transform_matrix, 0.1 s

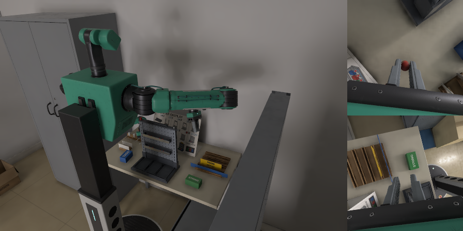R 457 -345 351, -27 -30 -92, -96 11 25, 22. L 512 139 44, -18 -19 -96, -70 71 0, 17. Base. Camera -706 -856 1149, 76 44 -48, 49 -87 -4
right matrix: -0.023 -0.961 -0.274 0.457 -0.949 0.108 -0.296 -0.345 0.314 0.253 -0.915 0.351; gripper: 0.022
left matrix: -0.687 -0.703 -0.185 0.512 -0.677 0.712 -0.187 0.139 0.263 -0.003 -0.965 0.044; gripper: 0.017
base: 0.000 0.000 0.000

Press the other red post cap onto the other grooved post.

right matrix: -0.023 -0.961 -0.274 0.458 -0.949 0.108 -0.297 -0.345 0.315 0.253 -0.915 0.351
left matrix: -0.687 -0.702 -0.185 0.513 -0.677 0.712 -0.187 0.137 0.263 -0.003 -0.965 0.053; gripper: 0.000
